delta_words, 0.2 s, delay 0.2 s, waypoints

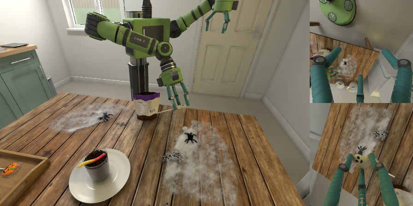R 107 330 514, 31 82 -48, -82 -3 -58, 47. L 329 95 854, 0 100 0, 84 0 54, 102. Camera 1253, 0 53 85, 100 0 0

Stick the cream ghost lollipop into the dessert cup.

R left 32 up 33 near 45 tipnear 7 cw 6 tipright 6 close 12 L right 0 tipaway 0
